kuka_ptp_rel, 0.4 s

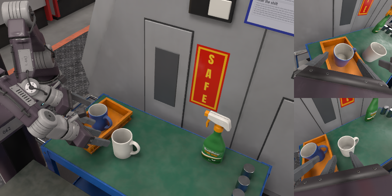R joints -7 35 94 58 46 75, 523 29 992, 22 64 -73, 95 -32 1, 50. L joints -47 21 130 -61 57 145, 381 122 978, 49 56 -67, 75 -66 0, 110. Torso joints 635. Camera 1020 -457 1761, -40 65 -65, 85 53 0

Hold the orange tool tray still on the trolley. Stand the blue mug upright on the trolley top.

R: PTP_REL {A1 3.15, A2 1.24, A3 6.71, A4 3.17, A5 4.97, A6 -16.85}
R: GRIP(45.5)
L: PTP_REL {A1 3.90, A2 -6.42, A3 -1.03, A4 6.47, A5 -2.79, A6 -12.12}
L: GRIP(110.0)
